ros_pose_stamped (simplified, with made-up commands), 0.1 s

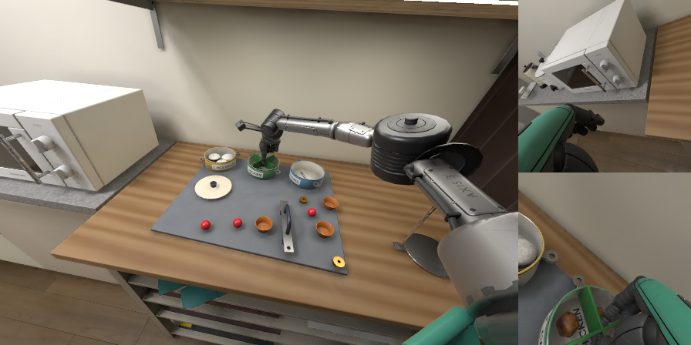R 719 -301 68, 0 2 -100, 90 -43 -1, 0, tips 15 36 124, 16 57 125, 7 45 63, -10 43 56, -22 42 51. L 418 331 313, 0 0 -100, -98 -17 0, 96, tips 15 12 123, 21 -106 124, 4 -106 125, -13 -107 122, -28 -104 102. Base. Camera 150 -34 460, 74 -32 -59, -36 -93 5
right_pose: {position: {x: 0.7192, y: -0.3010, z: 0.0677}, orientation: {x: -0.845, y: -0.535, z: -0.007, w: 0.009}}
right_gripper: {position: 0.0002}
right_thumb: {thumb_x: 0.0152, thumb_y: 0.0358, thumb_z: 0.1242}
right_index: {index_x: 0.0159, index_y: 0.0570, index_z: 0.1251}
right_middle: {middle_x: 0.0068, middle_y: 0.0451, middle_z: 0.0628}
right_ring: {ring_x: -0.0100, ring_y: 0.0432, ring_z: 0.0556}
right_little: {little_x: -0.0220, little_y: 0.0423, little_z: 0.0505}
left_pose: {position: {x: 0.4182, y: 0.3311, z: 0.3133}, orientation: {x: -0.766, y: 0.643, z: 0.001, w: 0.001}}
left_gripper: {position: 0.0960}
left_thumb: {thumb_x: 0.0151, thumb_y: 0.0120, thumb_z: 0.1231}
left_index: {index_x: 0.0211, index_y: -0.1057, index_z: 0.1242}
left_middle: {middle_x: 0.0040, middle_y: -0.1062, middle_z: 0.1253}
left_ring: {ring_x: -0.0125, ring_y: -0.1069, ring_z: 0.1216}
left_little: {little_x: -0.0281, little_y: -0.1045, little_z: 0.1022}
base: {forward: 0.0000, left: 0.0000, turn_left: 0.000}

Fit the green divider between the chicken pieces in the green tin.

right_pose: {position: {x: 0.7193, y: -0.3011, z: 0.0540}, orientation: {x: -0.845, y: -0.535, z: -0.007, w: 0.009}}
right_gripper: {position: 0.0000}
right_thumb: {thumb_x: 0.0162, thumb_y: 0.0465, thumb_z: 0.1205}
right_index: {index_x: 0.0179, index_y: 0.0470, index_z: 0.1217}
right_middle: {middle_x: 0.0067, middle_y: 0.0446, middle_z: 0.0629}
right_ring: {ring_x: -0.0103, ring_y: 0.0426, ring_z: 0.0559}
right_little: {little_x: -0.0214, little_y: 0.0418, little_z: 0.0509}
left_pose: {position: {x: 0.4182, y: 0.3312, z: 0.3133}, orientation: {x: -0.766, y: 0.643, z: 0.001, w: 0.001}}
base: {forward: 0.0000, left: 0.0001, turn_left: 0.000}
